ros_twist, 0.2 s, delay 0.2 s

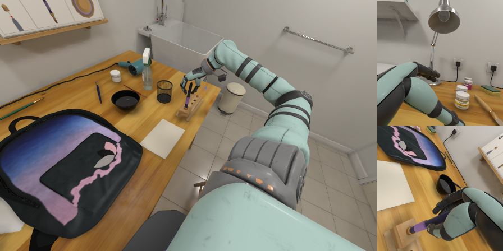R 389 -523 162, 0 -1 -100, 80 60 -1, 19, tips 13 24 104, 20 55 105, 5 55 105. L 341 449 119, 74 -52 -43, -67 -62 -41, 81, tips 13 10 103, 18 -89 104, 3 -89 105. Base. Head -55 43. Camera 151 -69 531, 26 -60 -76, -80 -57 18

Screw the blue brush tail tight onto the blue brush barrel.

right_twist: {linear: {x: 0.001, y: -0.005, z: 0.005}, angular: {x: 0.02, y: -0.04, z: 0.60}}
right_gripper: {position: 0.019}
right_thumb: {thumb_x: 0.000, thumb_y: 0.000, thumb_z: 0.000}
right_index: {index_x: 0.000, index_y: 0.000, index_z: 0.000}
right_middle: {middle_x: 0.000, middle_y: 0.000, middle_z: 0.000}
left_twist: {linear: {x: 0.002, y: 0.000, z: -0.001}, angular: {x: 0.00, y: 0.00, z: 0.00}}
left_gripper: {position: 0.081}
left_thumb: {thumb_x: 0.000, thumb_y: 0.000, thumb_z: 0.000}
left_index: {index_x: 0.000, index_y: 0.000, index_z: 0.000}
left_middle: {middle_x: 0.000, middle_y: 0.000, middle_z: 0.000}
cmd_vel: {linear: {x: 0.000, y: 0.000}, angular: {z: 0.00}}
head: {pan: 0.00, tilt: 0.00}
